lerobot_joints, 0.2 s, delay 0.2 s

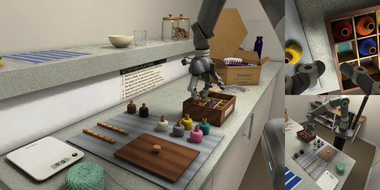R joints 7 27 -50 113 7 57 37, 368 -385 134, -3 -7 -100, -51 -86 8, 24, tips 0 -24 176, 30 120 161, 0 23 179, -30 123 158. Torso joints 803. Base. Camera 285 567 442, 33 -89 -31, -94 -35 -1
{"j1.pos": 7.4, "j2.pos": 27.1, "j3.pos": -50.3, "j4.pos": 112.6, "j5.pos": 7.0, "j6.pos": 57.4, "j7.pos": 36.6, "grip.pos": 16, "thumb_x.pos": 0.0, "thumb_y.pos": -24.5, "thumb_z.pos": 176.1, "index_x.pos": 30.3, "index_y.pos": 119.8, "index_z.pos": 161.4, "middle_x.pos": 0.0, "middle_y.pos": 22.5, "middle_z.pos": 178.7, "ring_x.pos": -30.3, "ring_y.pos": 123.5, "ring_z.pos": 158.1, "t1.pos": 803.2, "forward.pos": 0.0, "left.pos": 0.0, "turn_left.pos": 0.0}

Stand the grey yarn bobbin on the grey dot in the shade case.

{"j1.pos": -6.8, "j2.pos": 23.2, "j3.pos": -52.2, "j4.pos": 119.6, "j5.pos": 5.1, "j6.pos": 54.0, "j7.pos": 49.5, "grip.pos": 16, "thumb_x.pos": 0.0, "thumb_y.pos": -24.7, "thumb_z.pos": 176.0, "index_x.pos": 30.3, "index_y.pos": 125.6, "index_z.pos": 156.7, "middle_x.pos": 0.0, "middle_y.pos": 21.8, "middle_z.pos": 178.6, "ring_x.pos": -30.3, "ring_y.pos": 124.2, "ring_z.pos": 157.3, "t1.pos": 803.2, "forward.pos": 0.0, "left.pos": 0.0, "turn_left.pos": 0.0}
